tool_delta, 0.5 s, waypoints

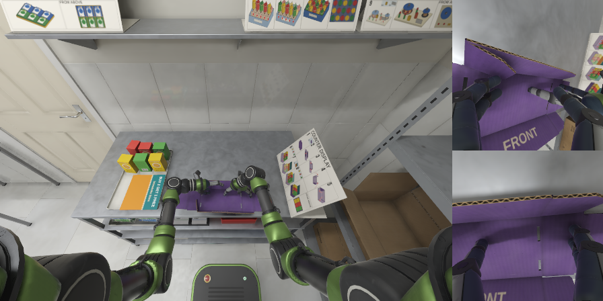R 68 893 409, 1 100 1, 100 -1 -2, 126, tips 0 -75 145, 12 74 147, -12 74 146. L -65 849 427, 56 78 26, 80 -60 7, 84, tips 0 51 146, 12 -51 146, -12 -49 147. Base. Head 0 50. Camera 1749, 0 77 64, 100 0 0

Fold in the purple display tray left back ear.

R497504473498499498491t500513505i500498501m500499501 L505444440501500501499t500500500i500500500m500499499 B500500500
